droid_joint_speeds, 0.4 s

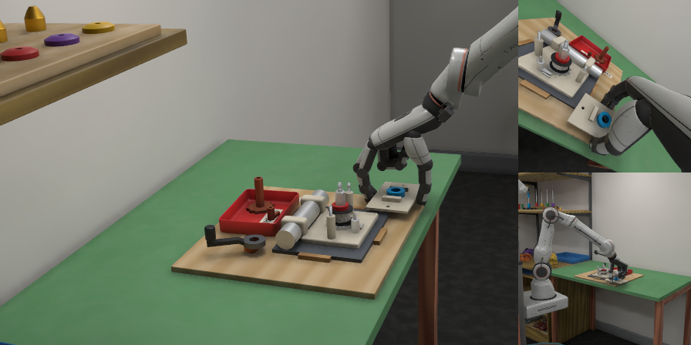R joints 31 4 121 36 38 -85, 551 -178 36, 0 1 -100, 99 15 0, 84, tips 21 12 177, 34 117 178, 9 117 178, -14 57 94, -30 56 85. Torso joints 324. Base. Camera -66 1254 659, 52 -78 -34, -84 -53 -6

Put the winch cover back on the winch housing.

[0.00, -0.04, -0.03, -0.08, 0.05, 0.07, 0.51, 0.002, 0.029, -0.002, -0.002, -0.017, -0.001, 0.000, -0.018, -0.004, 0.000, 0.000, -0.014, 0.002, 0.003, -0.015, 0.000, 0.000, 0.000, 0.000]
